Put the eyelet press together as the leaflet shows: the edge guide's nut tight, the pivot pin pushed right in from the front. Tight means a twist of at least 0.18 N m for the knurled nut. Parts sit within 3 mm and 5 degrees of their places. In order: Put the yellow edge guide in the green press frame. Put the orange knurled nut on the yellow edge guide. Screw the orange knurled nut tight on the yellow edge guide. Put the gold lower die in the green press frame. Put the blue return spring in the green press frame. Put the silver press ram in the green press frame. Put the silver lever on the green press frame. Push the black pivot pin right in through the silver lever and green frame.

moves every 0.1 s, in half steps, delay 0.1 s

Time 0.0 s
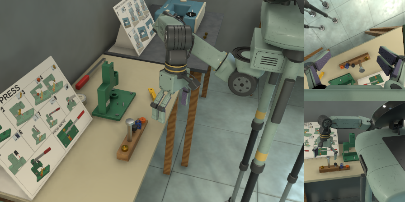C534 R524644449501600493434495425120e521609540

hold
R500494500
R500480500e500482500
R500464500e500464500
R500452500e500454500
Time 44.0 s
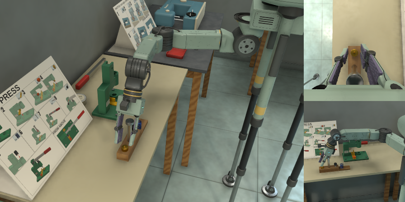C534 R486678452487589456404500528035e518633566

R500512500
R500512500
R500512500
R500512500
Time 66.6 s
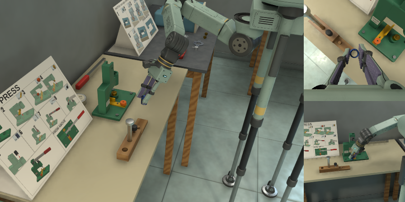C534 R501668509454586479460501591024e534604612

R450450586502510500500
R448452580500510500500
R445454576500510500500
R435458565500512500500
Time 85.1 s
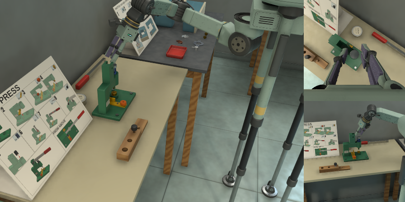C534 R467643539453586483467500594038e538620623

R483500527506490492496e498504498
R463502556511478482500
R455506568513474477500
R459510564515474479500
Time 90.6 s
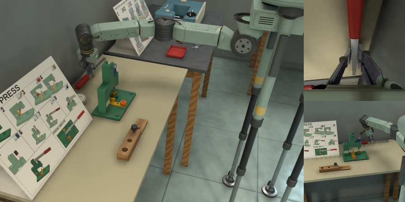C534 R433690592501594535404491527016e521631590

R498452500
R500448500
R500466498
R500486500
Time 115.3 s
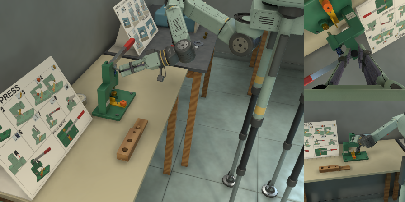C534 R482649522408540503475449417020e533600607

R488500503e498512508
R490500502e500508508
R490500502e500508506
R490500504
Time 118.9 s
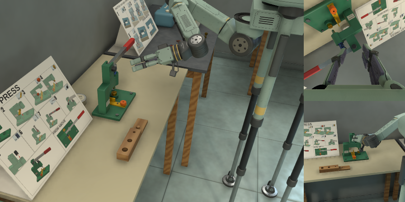C534 R494643522408539502476449417046e534598607

hold
hold
hold
hold
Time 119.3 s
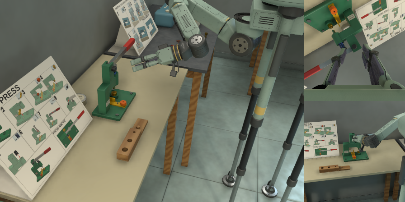C534 R494643522408539503476449417046e534598607

hold
hold
hold
hold
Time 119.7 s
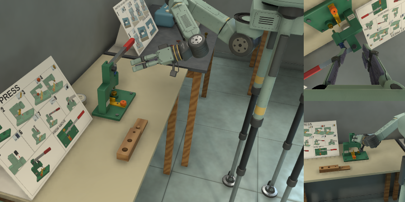C534 R494643522408539503476449417046e534598607

done
